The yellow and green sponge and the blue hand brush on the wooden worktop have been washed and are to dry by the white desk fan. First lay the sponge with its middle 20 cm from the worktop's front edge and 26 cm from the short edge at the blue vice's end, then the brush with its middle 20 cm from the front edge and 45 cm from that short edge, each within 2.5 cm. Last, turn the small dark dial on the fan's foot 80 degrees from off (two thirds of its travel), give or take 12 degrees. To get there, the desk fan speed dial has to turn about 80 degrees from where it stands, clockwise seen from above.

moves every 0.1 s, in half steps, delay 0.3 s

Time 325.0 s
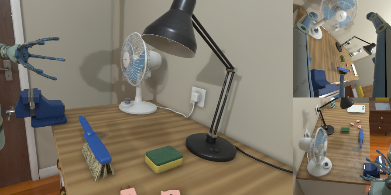C515 R393515460600507494495489401182t500400692i595469692m559581692r441581692l405469692e309461448

hold
R510498493501500503500t500506500i494502500m497495500r503495500l506502500
R526496481501498507500t500512500i489504500m493491500r507491500l511504500
R551490470500496515500t500511500i489504500m493491500r507491500l511504500
R577484460501494522500t500508500i490503500m494491500r506491500l510503500
R596482470503494528500t500506500i490503500m494491500r506491500l510503500
R604484492503494532500t500505500i490503500m494491500r506491500l510503500
R607488510502494529500t500506500i490503500m494491500r506491500l510503500
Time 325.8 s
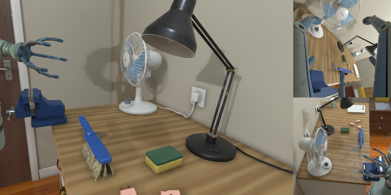C515 R401514455599514497499489401163t500412692i583473692m552571692r449571692l417473692e311455446

R609494515501494527500t500507500i490503500m494491500r506491500l510503500
R608496513501494522500t500508500i490503500m494491500r506491500l511503500
R611498501503494519500t500509500i489503500m494491500r507491500l511503500
R610500490503494517500t500509500i489503500m493491500r507491500l511503500
R608502478502496516500t500509500i489504500m493491500r507491500l511504500
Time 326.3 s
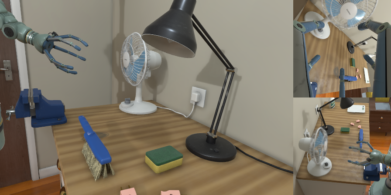C515 R431513455592540503507492401129t500424692i565479692m540555692r460555692l435479692e336435442

R595502472501496513500t500509500i489504500m493491500r507491500l511504500
R576502472500496509500t500509500i495501500m497496500r503496500l505501500
R559502476501496507500t500510500i495501500m497496500r503496500l504501500
R552502477501496507500t500510500
R543500473500500504500t500503499i494502499m496495499r504495499l506502499
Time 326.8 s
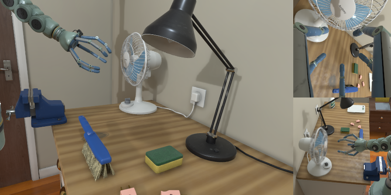C515 R455514451586550506510494401099t500438692i550484692m531542692r469542692l450484692e350436440

R529500480500500504500t500515498i477507496m486481496r514481496l523508496
R520500489t500501500i499500500m499499500r501499500l502501500e545466511
R518500488501496503500t500501501i507498501m504506501r496506501l493498501e560448518
R519510496503494503500e568452515
R520520500504494506500e567468508
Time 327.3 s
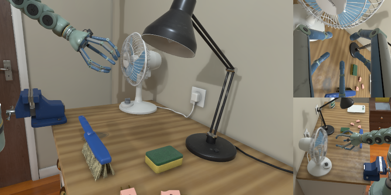C515 R467513444584554505510494401065t500455691i534489690m521529690r479529690l466489690e358440437

R518508495e553472499
R517500490502498501500e545476496
R518502488501498503500
R536502474500498504500
R557506446500498509500
